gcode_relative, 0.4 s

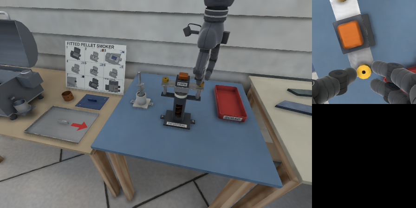R 621 50 241, 0 -1 -100, 99 -17 0, 21, tips 0 -23 177, 15 21 178, -15 21 178. Base. Camera 133 30 507, 70 28 -65, 37 -93 0

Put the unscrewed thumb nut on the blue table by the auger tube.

G91 G1 X0.2 Y-1.8 Z20.0 A0.4 B0.1 C-36.3 S39.9
